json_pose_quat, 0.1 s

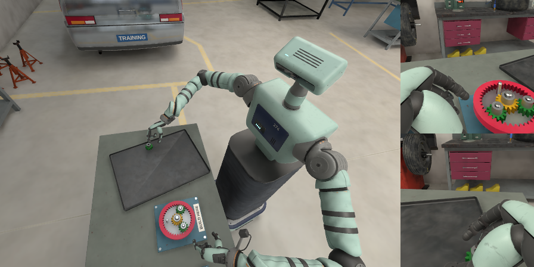R 519 -296 80, 33 64 -70, 89 -46 0, 21, tips 12 16 104, 12 63 105, 6 36 62. L 505 229 149, -9 -70 -71, -99 12 0, 40, tips 12 -3 104, 13 -75 106, 5 -36 62. Base. Camera 626 300 878, -34 -53 -77, -89 46 8
{"right": {"position": [0.519, -0.296, 0.080], "rotation": [0.203, -0.786, -0.480, -0.332], "gripper": 0.021, "thumb": [0.012, 0.016, 0.104], "index": [0.012, 0.063, 0.105], "middle": [0.006, 0.036, 0.062]}, "left": {"position": [0.505, 0.229, 0.149], "rotation": [0.286, 0.612, -0.693, 0.252], "gripper": 0.040, "thumb": [0.012, -0.003, 0.104], "index": [0.013, -0.075, 0.106], "middle": [0.005, -0.036, 0.062]}, "base": [0.000, 0.000, 0.000]}

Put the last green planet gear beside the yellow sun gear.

{"right": {"position": [0.519, -0.314, 0.077], "rotation": [0.198, -0.794, -0.467, -0.335], "thumb": [0.013, 0.017, 0.104]}, "left": {"thumb": [0.013, -0.004, 0.104], "index": [0.012, -0.076, 0.106]}}
